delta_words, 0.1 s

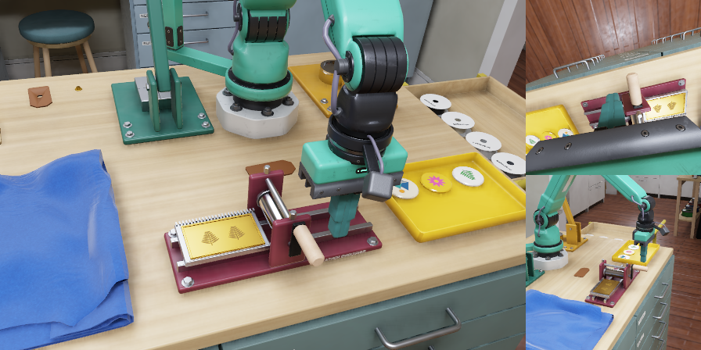R 123 424 451, 0 100 1, -95 0 -31, 0. Camera 549, 4 61 79, 100 -6 0

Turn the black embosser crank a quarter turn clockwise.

R right 1 down 9 near 2 ccw 1
